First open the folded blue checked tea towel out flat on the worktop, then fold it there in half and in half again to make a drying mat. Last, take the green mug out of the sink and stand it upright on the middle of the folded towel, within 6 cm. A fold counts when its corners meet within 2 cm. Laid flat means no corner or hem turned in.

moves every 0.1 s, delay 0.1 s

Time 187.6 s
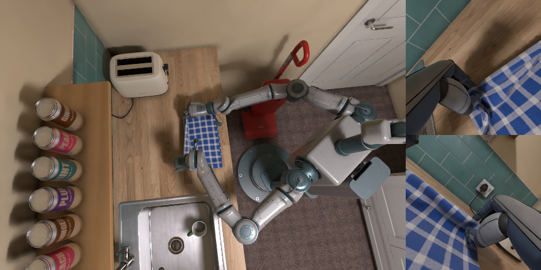C577 R481787343441581495420441493000t518543621i521560622m501553624r487552620l471554607e612747362 L481788286521598500598479500000t518460619i521445621m506450623r487447620l471447607e543737212

R498496499t498485501i500507500m502511499r501507498l501508500 L497499500t499512502
R499497499500500501500t500495500m501505499 L497500500t500504500i500495500r501494499l501495500
R499496499l500503500 L496499500m500500499
R497493500500499503500r500501500 L490498499r500497500
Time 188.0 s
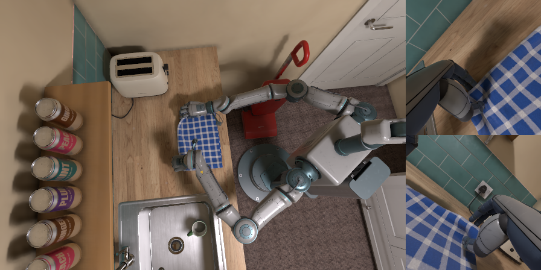C577 R480786343439579494421439493033t515523622i521571623m504571623r487571620l472572608e612747362 L479788286521598500598479500033t515476622i521429623m504428623r487432620l472429608e542737212

R495488501500498505500 L484496498
R494487502499498505500 L481495498
R494485502500498505500 L481493497500501500500t500507500i500494500m500493500r500493500l500493499
R497484502504497504500 L487488494501506501500t500518500i500482500m500483501r500482500l500483496
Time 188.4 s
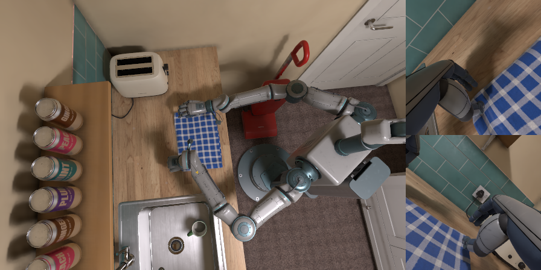C577 R478781343435576492425435491033t515523622i521571623m504571623r487571619l472574608e612747361 L473786285521598500598479500033t515476622i521428623m504429622r487429620l472427608e540737215

R501483504508495502500 L494483490502512502500t500526501i500472498m500473501r500473501l500479494
R506483507511494500500 L501481483502516503500t500527500i500474496m500477500r500472500l500479492
R510486509512494500500 L506482477502518502500t500519499m500482499r500482499
R513489511513494500500 L509484471502518502500t500510499m500490499l499493496
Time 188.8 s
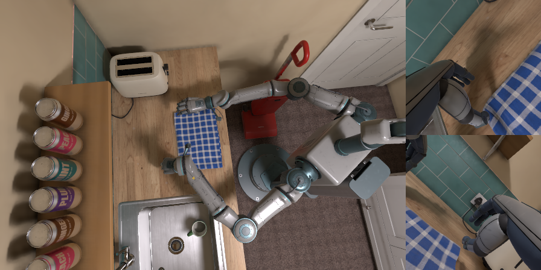C577 R478774345433574496428434479033t515524622i521571623m504571623r487571619l472574608e612740362 L469780281518598499597482484081t515500623i521403621m504405624r487403621l472406602e543737212

R515491514513494500500 L511486467502518502500
R517492516513493499500 L513489463502518502500
R519494516513493499500 L515491459502518502500
R521495517512494499500e514476514 L517494456502519502500
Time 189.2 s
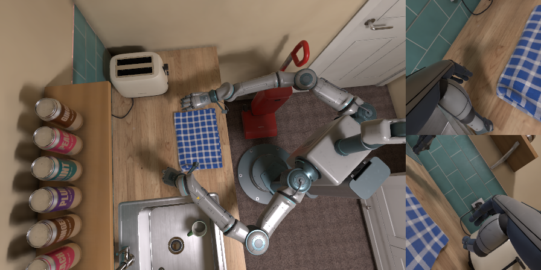C577 R485770351433574504431440459033t515524622i521571623m504571623r487571619l472574608e616730369 L474774267514599497589486458093t515510622i521397619m504395623r487395619l472399599e554737201

R522497518513493500500e515477513 L518496454502519502500
R523499519513493500500e516480513 L518499453502518502500
R524501520513493499500e517481512 L519502451501518502500
R524502519512494499500e517482511 L519505451501519501500
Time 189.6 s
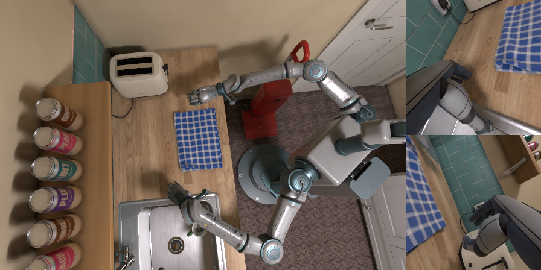C577 R494768359432573512436450442033t515524622i521571623m504571623r487571619l472574608e624721376 L481772247510599497575491434093t515510622i521397619m504395623r487395619l471399599e568741193

R524503519513494499500e516483509 L519507451502519501500
R523506518513493499500e515485507 L518510452502519502500
R523507518513493499500e515487507 L518513453501519502500
R522508516513493500500e514488506 L517516457501519502500
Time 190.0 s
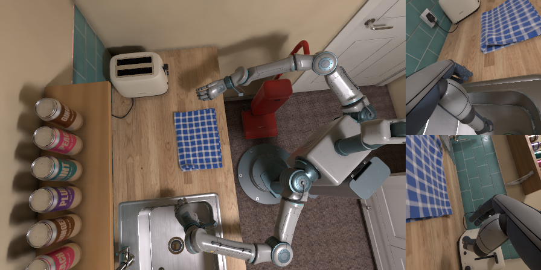C577 R505770368432570519442463427033t515524622i521571623m504571623r487571619l472574608e631715380 L489774225505600498554495416093t515510622i521397619m504395623r487395619l471399599e578747190

R521509515513494500500e512488504 L516519460501518502500
R519511513512494499500e509490502 L513522465502518502500
R516513511512494499500e507493501 L511527469501518501500
R515516509510495499500 L509534473501515501500
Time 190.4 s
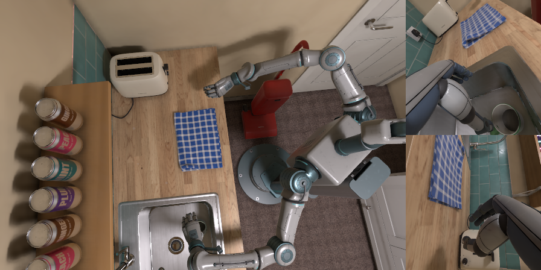C577 R513773374430566525449477417033t515524622i521571623m504571623r487571619l472574608e637710383 L494781210502600499532498405093t515510622i521397619m504395623r487395619l471399599e581751189

R513517507507496499500 L507537479501510501500
R508511504 L504524488500505500500
R503504502501500500500
L500500500
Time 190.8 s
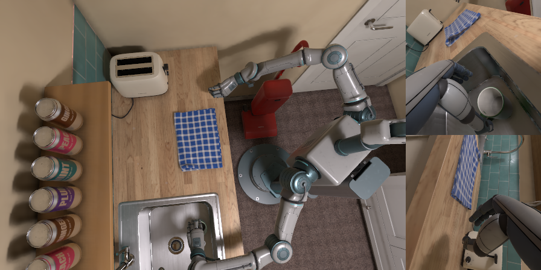C577 R520779378428564529455488412033t515524622i521571623m504571623r487571619l472574608e639711385 L498796199500600501512501401093t515510622i521397619m504395623r487395619l471399599e580754190

hold
hold
hold
R499500499 L499500500
hold
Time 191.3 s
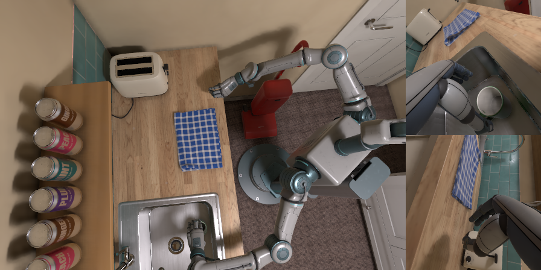C577 R520780378428563529454489412033t515524622i521571623m504571623r487571619l472574608e640711385 L498796199500600501512501401093t515510622i521397619m504395623r487395619l471399599e580754190

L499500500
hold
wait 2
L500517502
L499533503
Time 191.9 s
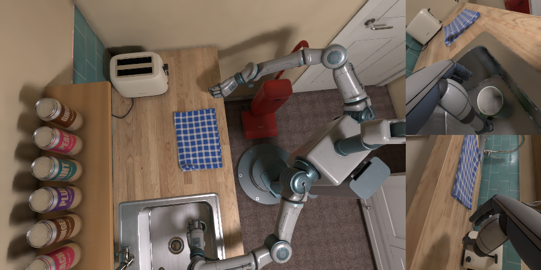C577 R519780377428563529454489412033t515524622i521571623m504571623r487571619l472574608e639711385 L498796199500600501512501401093t515510622i521397619m504395623r487395619l471399599e579754191

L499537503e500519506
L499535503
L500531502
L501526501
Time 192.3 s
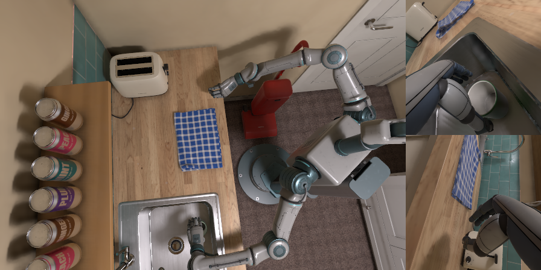C577 R519780377428563529454489412033t515524622i521571623m504571623r487571619l472574608e639711385 L497810200500600501512501401093t515510622i521397619m504395623r487395619l471399599e579761193

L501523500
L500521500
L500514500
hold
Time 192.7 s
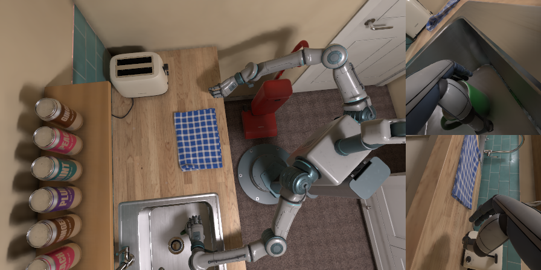C577 R520780378428563529454489412033t515524622i521571623m504571623r487571619l472574608e639711385 L497821200500600501512501401093t515510622i521397619m504395623r487393619l471398598e578764194

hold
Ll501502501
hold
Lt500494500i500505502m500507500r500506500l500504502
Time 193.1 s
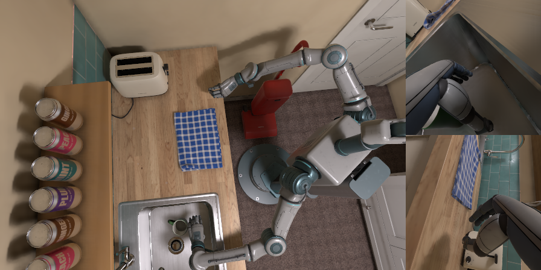C577 R519780377428563529454489412033t515524622i521571623m504571623r487571619l472574608e639711385 L497822200500600501512501401093t515510622i521397619m504395623r487394619l471399599e578765194

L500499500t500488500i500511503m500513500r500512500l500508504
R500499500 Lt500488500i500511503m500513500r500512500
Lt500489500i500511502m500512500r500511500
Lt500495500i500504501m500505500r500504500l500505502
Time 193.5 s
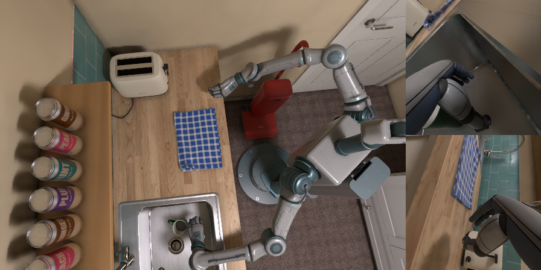C577 R519780377428563529454489412033t515524622i521571623m504571623r487571619l472574608e639711385 L497822200500600501512501401084t515502622i521403621m504404623r487403620l472404601e578765194

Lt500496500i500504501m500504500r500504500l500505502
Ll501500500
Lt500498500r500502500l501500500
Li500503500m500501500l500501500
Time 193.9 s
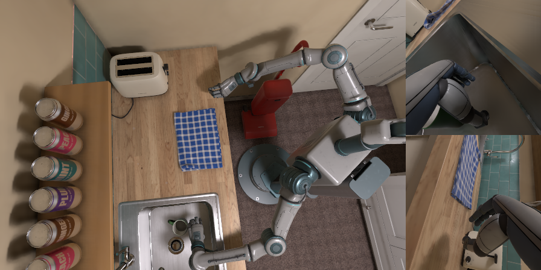C577 R519779377428563529454489412033t515524622i521571623m504571623r487571619l472574608e639711385 L497822200500600501512501401068t515494622i521411623m504412623r487411620l472410604e578765194

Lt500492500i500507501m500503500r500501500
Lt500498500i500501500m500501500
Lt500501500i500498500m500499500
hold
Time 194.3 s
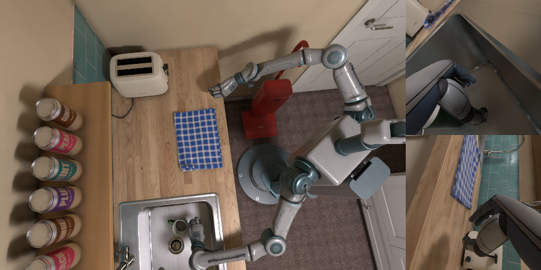C577 R519779377428563529454489412033t515524622i521571623m504571623r487571619l472574608e639711385 L497822200500600501512501401060t515489622i521415623m504414623r487412620l472411604e578765194

hold
L499482500500492500500t500513500i500488497m500488500r500488500l500491496
L499464500500484500500t500518500i500484496m500483500r500486501l500487494e518494493
L501464500500482500500
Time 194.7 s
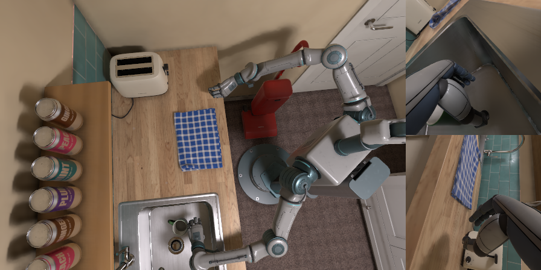C577 R519779377428563529454489412033t515524622i521571623m504571623r487571619l472574608e639711385 L497817200500600501520500402076t515498623i521407622m504407623r487406620l472407602e580764193

L500473500500481500500r500495500
L498480500500482500500m500497500r500496499
L496482500500482500500
L496484500500482500500r500497499
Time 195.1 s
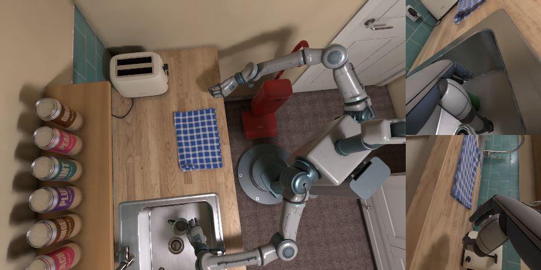C577 R519779377428563529454489412033t515524622i521571623m504571623r487571619l472574608e639711385 L497805200500600500547500412093t515510622i521397619m504395623r487396620l472398598e588761191

L496486501500481500500e512498498
L494488501500481500500e510500499
L493490501500481500500
L493492501500482500500
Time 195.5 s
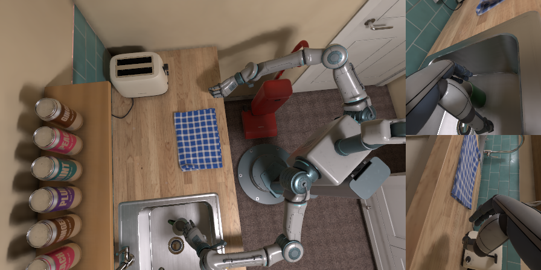C577 R520779377428563529454489412033t515524622i521571623m504571623r487571619l472574608e639711385 L494799201500600500570500429093t515510622i521397619m504395623r487394619l472398598e593760190

L493494501500482500500
L492495501500482501500
L491496501500482501500e503496499
L490498501500482500500e501496499
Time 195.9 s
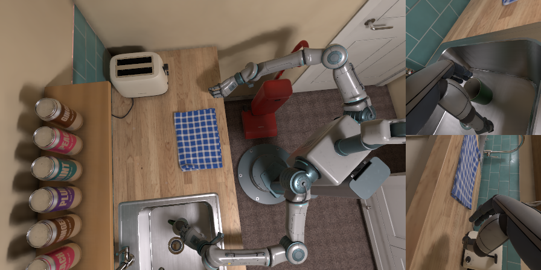C577 R519779377428563529454489412033t515524622i521571623m504571623r487571619l472574608e639711385 L491797201500600500587500450093t515510622i521397619m504395623r487394619l472398598e596757189

L489499501500482500500e499492498
L489500501499481500500e498491498
R500500500 L489501502499481500500e497491498
L489502501500482500500e493493499
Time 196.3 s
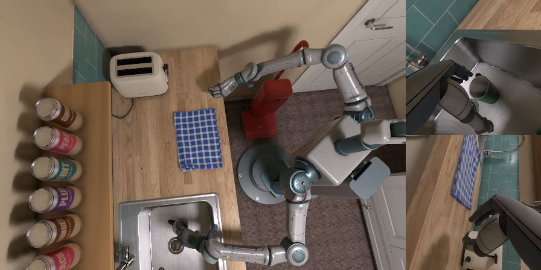C577 R519779377428563529454489412033t515524622i521571623m504571623r487571619l472574608e639710385 L486796202500600500597500477093t515510622i521397619m504395623r487394619l472398598e596754188

L488503500500482500500
L487504500500481501500
L488505501500481501500
L488504501500482500500
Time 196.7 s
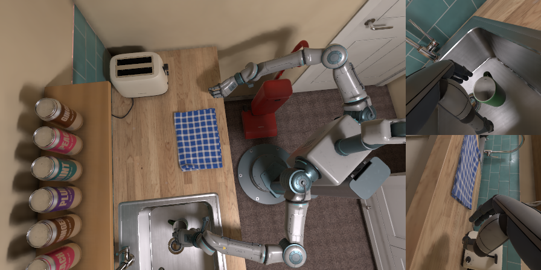C577 R519779377428563529454489412033t515524622i521571623m504571623r487571619l472574608e639711385 L481798202499600500600500505093t515510622i521397619m504395623r487394619l472398598e592750188

L486505500499482500500
L482508499499483500500
L480510499500486500500
L487506500500492500500
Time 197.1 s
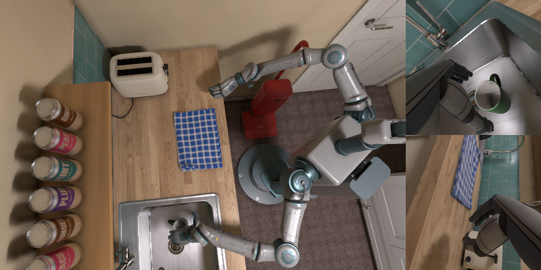C577 R519779377428563529454489412033t515524622i521571623m504571623r487571619l472574608e639711385 L475800202500600500596500528093t515510622i521397619m504395623r487394619l472398598e584747188

L496502500
hold
hold
L499518500e499507501
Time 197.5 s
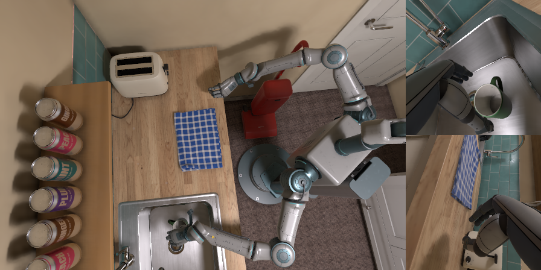C577 R519779377428563529454489412033t515524622i521571623m504571623r487571619l472574608e639711385 L472802202500600500594500535093t515510622i521397619m504395623r487394619l472398598e580747189

L498534500
L498535500
L500528500
L501525500
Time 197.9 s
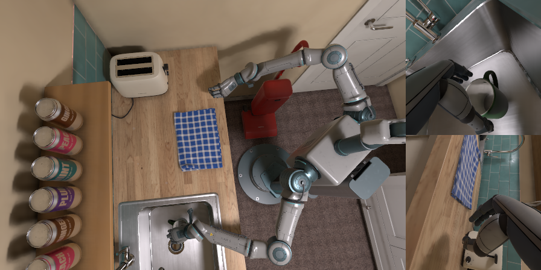C577 R519779377428563529454489412033t515524622i521571623m504571623r487571619l472574608e639711385 L471814202500600500594500534093t515510622i521397619m504395623r487394619l472398598e579749190

L501522500
L500514500
hold
hold
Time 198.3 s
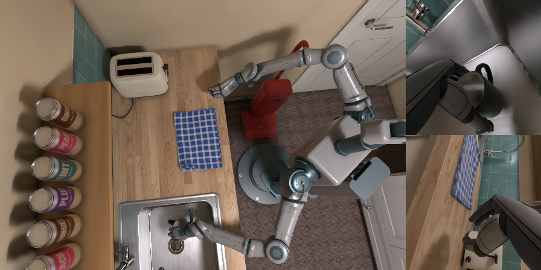C577 R519779377428563529454489412033t515524622i521571623m504571623r487571619l472574608e639711385 L471822202500600500594500534093t515510622i521397619m504395623r487394619l472398598e577750190

hold
hold
Lt500494500m500506500r500506500l500504503
Lt500488500m500512500r500512500l500508505
Lm500512500r500512500
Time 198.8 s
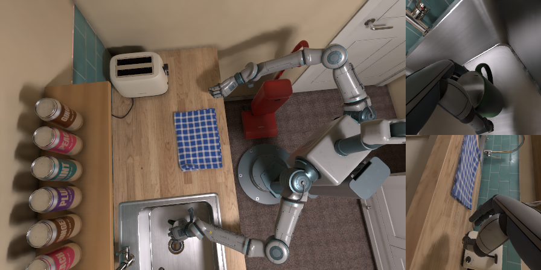C577 R519779377428563529454489412033t515524622i521571623m504571623r487571619l472574608e639711385 L471822202500600500594500535093t515509622i521396619m504396623r487396619l472399598e577750190

Lt500490500m500512500r500511500l500508503
Lt500499500i500502501m500499500r500499500l500501500
Lt500495501i500505502m500498500r500497500l500499499
Lt500494501l500497499
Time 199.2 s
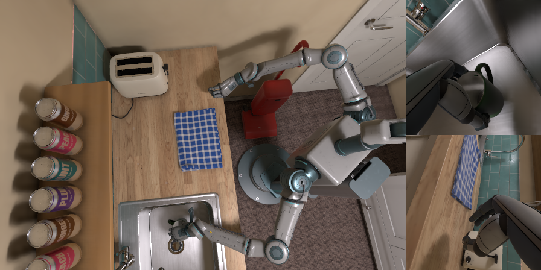C577 R519779377428563529454489412033t515524622i521571623m504571623r487571619l472574608e639711385 L471822202500600500594500535081t515499622i521396619m504409623r487408620l472408603e577750190

Lt500489500i500508502m500503500r500502500l500501501
Lt500488500
Lt501487500m500504500
Lt501486500i499506502
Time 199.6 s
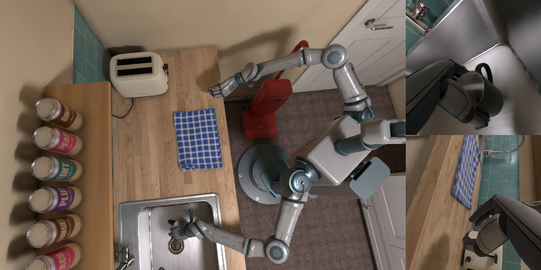C577 R519779377428563529454489412033t515524622i521571623m504571623r487571619l472574608e639711385 L471822202500600500594500535077t515497623i521401620m504408623r487407620l472407603e577750190

L500497500t501481498i499510502m500507499r500504500l500503501
L500479500t502480498i499512503m500508500r500505500l500504502
L500458500t502478498e509496497
L500445501t502476497
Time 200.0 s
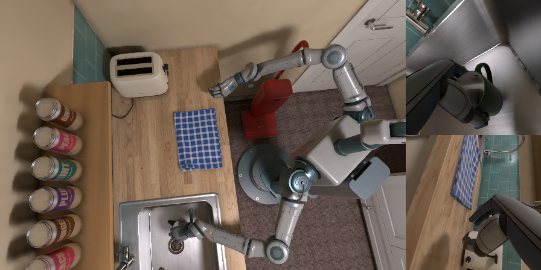C577 R519780377428563529454489412033t515524622i521571623m504571623r487571619l472574608e639711385 L471819202500600500594500535075t515496622i521403621m504410623r487410620l472410604e578750190

L500443501t502473497i500511502m500504500
L500445501t502471496i500512502
L501447502500502500500
L504450508501507500500t502470496i499511502m501506499e503497499
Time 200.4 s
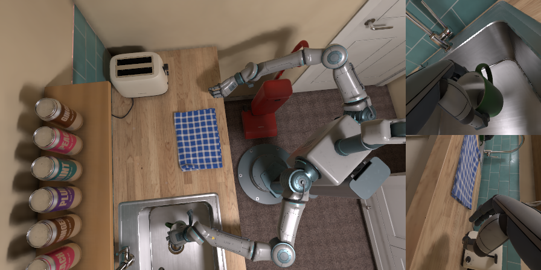C577 R519779377428563529454489412033t515524622i521571623m504571623r487571619l472574608e639711385 L471795202500600500594500534074t515497622i521404621m504411623r487412620l472412605e580746189

L509452517501512500500i499511502m501508499e504500499
L511458528500514500500t502475497i499509502m501507499
L512466538500514500500t502478498i499508502m500505500
L512473545500513500500t503468495i499513502m500507499
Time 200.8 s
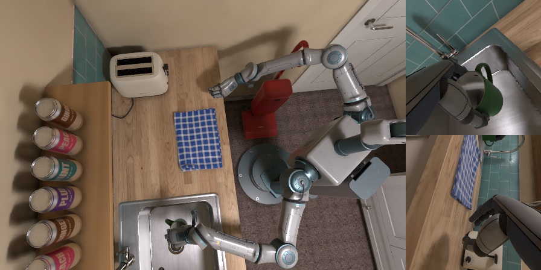C577 R519779377428563529454489412033t515524622i521571623m504571623r487571619l472574608e639711385 L475775209499600500598501520074t515496622i521403621m504411623r487412620l472412605e582745188

L512479548500512500500t503465494i499517503m500508500
L511484550500511500500t503464494
L511487551501511500500t503465494
L511490551501510499500
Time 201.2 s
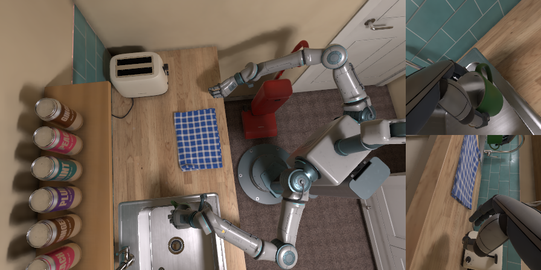C577 R519779377428563529454489412033t515524622i521571623m504571623r487571619l472574608e639711385 L480766229499600499600501502075t515497623i521403621m504412623r487412620l472412605e580742189

L511492552500510499500
L510494551500509500500
L510495553501509500500
L510497553501510500500
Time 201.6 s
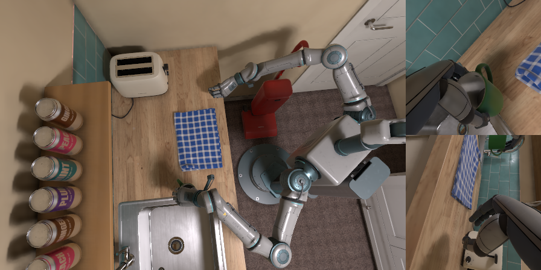C577 R519779377428563529454489412033t515524622i521571623m504571623r487571619l472574608e639711385 L486763251500600500599500487075t515497623i521402621m503412623r487412620l472412605e572740191

L509499551500509500500
L509501552500509500500
L510502554501510500500t502466494i499515502m501506499
L509504553501510500500
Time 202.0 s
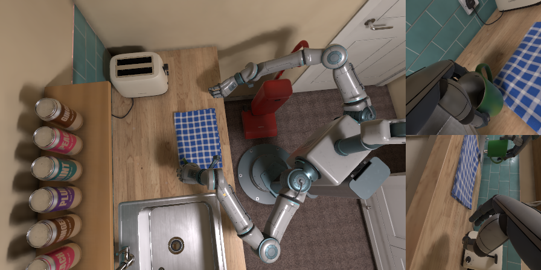C577 R519779377428563529454489412033t515524622i521571623m504571623r487571619l472574608e639711385 L490762274500600500596500473075t515497623i521402621m504412623r487412620l472412605e561738196

L508506552500510500500
L508507552500511500500t502470496i499509502m500508500
L508509551501510500500t501478498i500504501m500506500
L507513550501508501500t501484499i500503501m500505500
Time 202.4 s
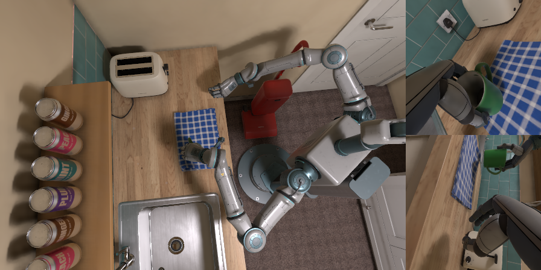C577 R519779377428563529454489412033t515524622i521571623m504571623r487571619l472574608e639711385 L494765294500600500592500460072t515495623i521406621m504410623r487412620l472412605e548737207

L506514546500505501500t501481498i500507502m501504500
L504508528500503500500t502470496i499514503m501506500
L502502509t503464494i499517503m501507499
Lt503464494m500508499
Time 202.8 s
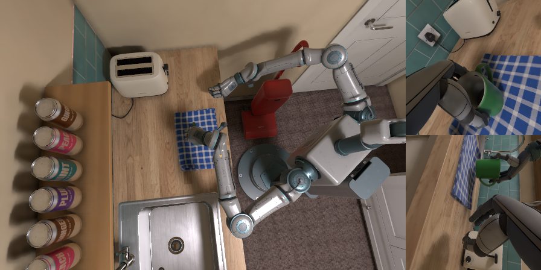C577 R519780378428564529454489412033t515524622i521571623m504571623r487571619l472574608e639711385 L497771316500600500587500450076t515497622i521401620m504411623r487412620l472412605e538737218

hold
Li499513502
hold
L500499501
